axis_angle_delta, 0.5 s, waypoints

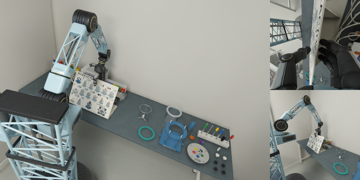R 623 -75 1030, -40 8 -91, 90 -14 -41, 26, tips 0 -26 176, 30 23 178, 0 23 178, -30 23 178. Base. Camera -588 -432 2015, 78 1 -62, 15 -97 17

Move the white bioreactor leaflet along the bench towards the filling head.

position: 3.3 -0.8 5.8; rotation: 0.99 -0.16 0.01 0.5; gripper: 3.0; thumb: 0.0 -0.1 0.0; index: 0.0 0.2 0.0; middle: 0.0 0.2 0.0; ring: 0.0 0.2 0.0
base: 0.0 0.0 0.0
